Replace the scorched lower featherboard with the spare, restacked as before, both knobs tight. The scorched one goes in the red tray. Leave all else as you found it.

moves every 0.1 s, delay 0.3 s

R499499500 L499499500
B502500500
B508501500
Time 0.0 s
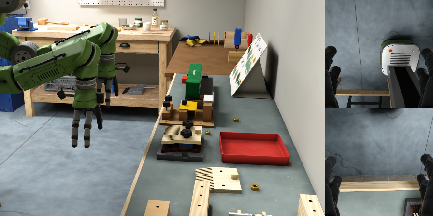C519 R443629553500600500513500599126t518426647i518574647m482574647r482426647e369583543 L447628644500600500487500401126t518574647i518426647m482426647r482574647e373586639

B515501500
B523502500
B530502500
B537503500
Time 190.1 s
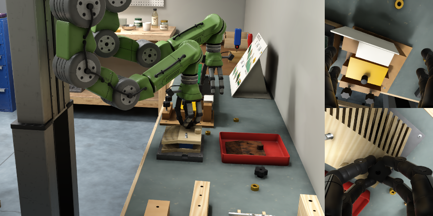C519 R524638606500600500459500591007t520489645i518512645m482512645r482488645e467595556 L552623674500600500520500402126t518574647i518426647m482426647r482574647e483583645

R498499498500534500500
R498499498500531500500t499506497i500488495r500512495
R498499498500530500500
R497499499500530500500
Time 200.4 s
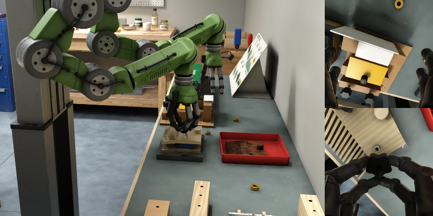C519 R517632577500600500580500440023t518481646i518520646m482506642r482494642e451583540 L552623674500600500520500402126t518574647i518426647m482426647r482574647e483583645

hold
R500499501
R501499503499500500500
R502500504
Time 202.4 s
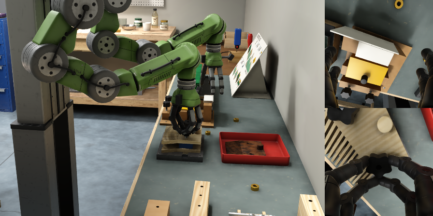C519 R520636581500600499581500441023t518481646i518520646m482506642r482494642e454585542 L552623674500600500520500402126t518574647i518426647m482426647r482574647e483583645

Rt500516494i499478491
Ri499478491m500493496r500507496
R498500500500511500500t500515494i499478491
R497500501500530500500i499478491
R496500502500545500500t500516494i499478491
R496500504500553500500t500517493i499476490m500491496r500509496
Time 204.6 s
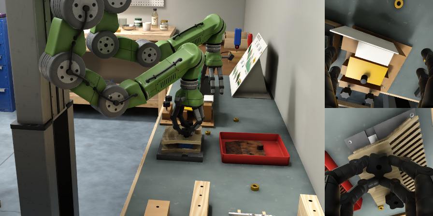C519 R522637585500600500417500556023t519481646i518520646m482506642r482494642e460597546 L551623673500600500520500402126t518574647i518426647m482426647r482574647e483583645

R501500494501556500500i498475489e498501498
R500500494501556500500t500518493i498474489r500511495e498501498
R499500494500556500500i498474489m500489495e498501498
R498500495499556500500i498474489e497501498
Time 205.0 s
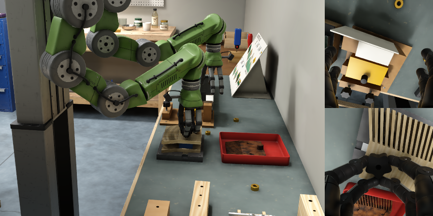C519 R523637584500600500486500599023t519480646i518519646m482505642r482494642e460597546 L551623674500600500520500402126t518574647i518426647m482426647r482574647e483583645

R496500495500556500500i498475489e496500498
R496500496500556499500i498475489m500490495r500510495e495500497
R495500497500556499500t500517493i498476490e496500498
R494500498500556500500i498477490m500491495r500509495e496502499
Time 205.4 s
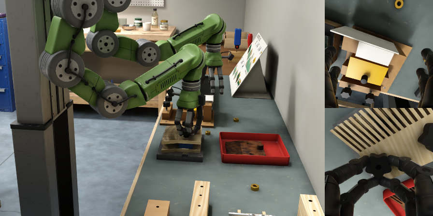C519 R523637582500600500564500577023t519480646i518519646m482505642r482494642e459598545 L551623674500600500520500402126t518574647i518426647m482426647r482574647e483583645

R495500498500544500500i498477490e498504500
R497500499500521500500i498477491m500491496e499503500
R499500499500505500500i498476490
Rt500518493i498476490m500491495r500510495
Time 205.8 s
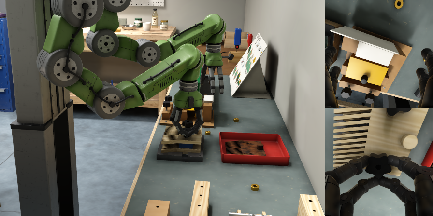C519 R521637581500600500600500504023t519480646i518519646m482505642r482494642e458598544 L552623674500600500520500402126t518574647i518426647m482426647r482574647e483582645

Ri498476490
Rt500509497i499487496m500495498r500505498
Rt500499500i500499500m500500501r500501500
Ri500501500m500501500r500499500
Rt500499500i500502500m500501500r500498500
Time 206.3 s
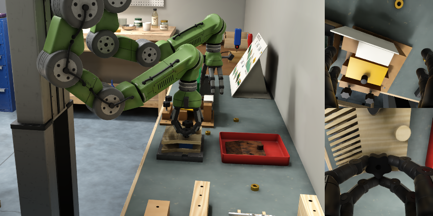C519 R521637581500600500599500486024t519480646i518519646m482506642r482494642e457598544 L552623674500600500520500402126t518574647i518426647m482426647r482574647e483583645

Rt500499500i500502500m500502500r500498500
Rt500498500i500502500m500503500r500497500
Rt500494500i500505500m500513502r500488502
Ri500504500m500515503r500486503
Rt500497500m500513503r500487503
Rt499501500m500508502r500492502
R499499502m500505501r500495501
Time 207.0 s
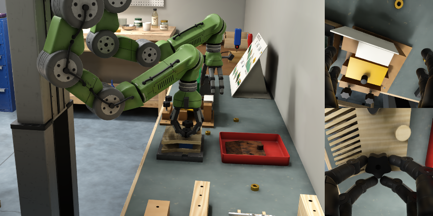C519 R521637580500600500599500486032t519475646i518523647m482511643r482489643e457598544 L552623674500600500520500402126t518574647i518426647m482426647r482574647e483583645

R499499507m500503501r500497501
R500500507500490500500t500501500
R500500503500472500500
R499499500500456500500
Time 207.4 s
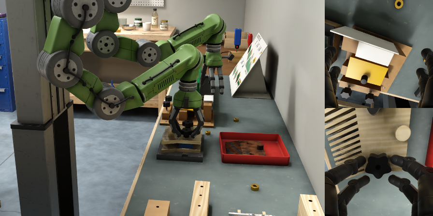C519 R521637581500600500599500486037t518473646i518526647m482524646r482476646e458598544 L552623674500600500520500402126t518574647i518426647m482426647r482574647e483583645

R498499499500448500500
R499500499500445500500
R499500499501444500500
R499499500501444500500
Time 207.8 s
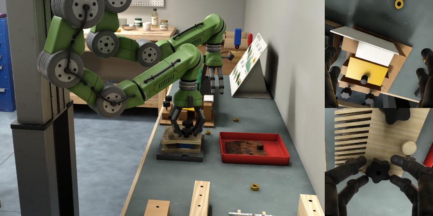C519 R521637583500600499597500523036t518474646i518526647m482526647r482474646e458597545 L552623674500600500520500402126t518574647i518426647m482426647r482574647e483583645

R499499499500445499500
R499499499500444499500
R499500499500444500500
R499499500500444500500e499488499 Le500501500
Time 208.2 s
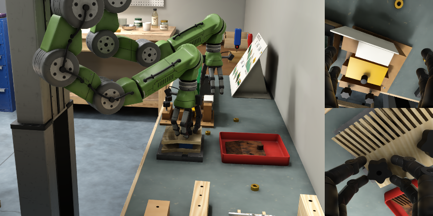C519 R521637583500600500549500587036t518474646i518526647m482526647r482474646e457594544 L552623674500600500520500402126t518574647i518426647m482426647r482574647e483583645

R499499499500444500500
R499499499500444500500
R499500499500444500500
R499499499500445499500
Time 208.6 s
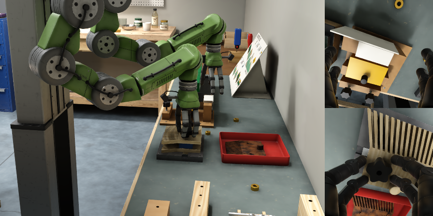C519 R521637583500600500468500595036t518474646i518526647m482526647r482474646e456590543 L552623674500600500520500402126t518574647i518426647m482426647r482574647e483583645

R499500499500445500500
R499500499500444500500
R499499499501444500500
R499499499500444500500e500499500
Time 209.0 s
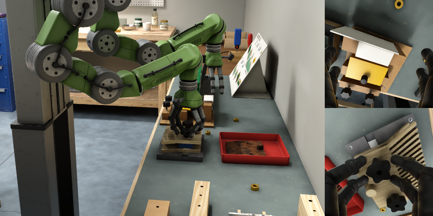C519 R521637583500600500408500540036t518474646i518526647m482526647r482474646e456586543 L552623674500600500520500402126t518574647i518426647m482426647r482574647e483583645

R499499500500444499500
R499499500500444499500e500501500
R499499499500444500500e501501500
R498500499500444500500e501501500
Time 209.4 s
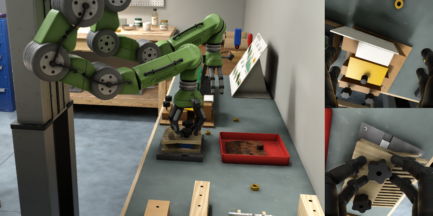C519 R521637583499600500409499459036t518474646i518526647m482526647r482474646e456583543 L552623674500600500520500402126t518574647i518426647m482426647r482574647e483583645

R499500499500444500500e501501500
R499500499500444500500
R499499499500444500500
R499499499500457500500
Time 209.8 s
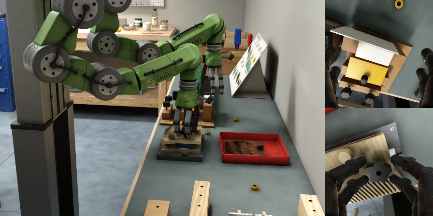C519 R521637583500600500470500405036t518474646i518526647m482526647r482474646e456584543 L552623674500600500520500402126t518574647i518426647m482426647r482574647e483583645

R498500499501479500500
Re502509500
R499499499500500500500
hold
